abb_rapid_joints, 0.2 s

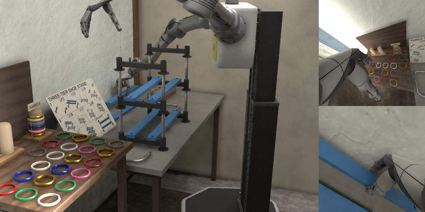R joints 54 63 -113 52 -22 0 151, 665 -592 72, 1 0 -100, 96 -29 1, 39, tips 14 22 134, 26 77 135, 7 78 135, -11 47 60. L joints 89 94 -64 93 -90 87 -141, 572 433 613, -14 -4 -99, -94 -31 14, 104, tips 9 10 133, 25 -112 135, 6 -113 135, -11 -113 131. Torso joints 766. Base. Camera 266 1934 809, 6 -95 -31, -100 -6 0
T_ROB_R: MoveAbsJ [53.6,63.4,-112.7,52.2,-21.7,0.1,150.8], vmax, fine, tool0;
T_ROB_R: g_MoveTo 39.3;
T_ROB_R: Set_thumb [13.9,22.2,134.0];
T_ROB_R: Set_index [26.0,77.5,135.4];
T_ROB_R: Set_middle [7.1,77.8,135.1];
T_ROB_R: Set_ring [-10.7,46.7,60.3];
T_ROB_L: MoveAbsJ [89.0,93.5,-63.8,92.8,-90.1,86.8,-141.4], vmax, fine, tool0;
T_ROB_L: g_MoveTo 103.7;
T_ROB_L: Set_thumb [8.8,9.9,133.1];
T_ROB_L: Set_index [24.9,-112.4,134.9];
T_ROB_L: Set_middle [6.5,-112.6,135.3];
T_ROB_L: Set_ring [-11.4,-113.3,131.3];
Set_torso [766.4];
Set_base [0.0,0.0,0.0];

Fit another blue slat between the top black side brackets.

T_ROB_R: MoveAbsJ [53.3,63.1,-111.7,50.6,-28.4,1.4,157.1], vmax, fine, tool0;
T_ROB_R: g_MoveTo 24.4;
T_ROB_R: Set_thumb [16.0,48.5,127.2];
T_ROB_R: Set_index [24.4,64.0,132.4];
T_ROB_R: Set_middle [5.9,65.8,131.1];
T_ROB_R: Set_ring [-10.7,46.8,60.2];
T_ROB_L: MoveAbsJ [88.6,93.5,-63.7,92.8,-90.2,86.6,-141.4], vmax, fine, tool0;
Set_torso [789.6];
Set_base [0.3,0.2,0.0];
